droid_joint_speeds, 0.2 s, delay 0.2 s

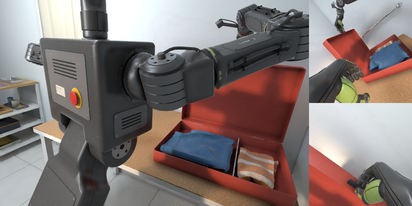R joints 111 36 -92 76 79 -60 31, 659 -172 435, 24 5 -97, 94 23 24, 2, tips 16 41 123, 21 58 125, 4 59 124, -13 58 122, -27 58 109. L joints 50 92 -72 126 144 -20 -75, 373 225 201, 26 -39 -88, -47 75 -47, 42, tips 15 -18 124, 21 -75 125, 4 -75 125, -13 -76 122, -28 -77 110. Torso joints 465. Base. Camera -253 -436 501, 73 61 -33, 65 -76 4

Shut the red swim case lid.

[0.01, 0.03, 0.00, 0.07, -0.01, -0.02, 0.04, 1.00, 0.000, 0.000, 0.000, 0.000, 0.000, 0.000, 0.000, 0.000, 0.000, 0.000, 0.000, 0.000, 0.000, 0.000, 0.000, 0.00, 0.00, 0.00, 0.00, 0.00, 0.00, 0.00, 0.56, 0.000, 0.000, 0.000, 0.000, 0.000, 0.000, 0.000, 0.000, 0.000, 0.000, 0.000, 0.000, 0.000, 0.000, 0.000, 0.000, 0.000, 0.000, 0.00]
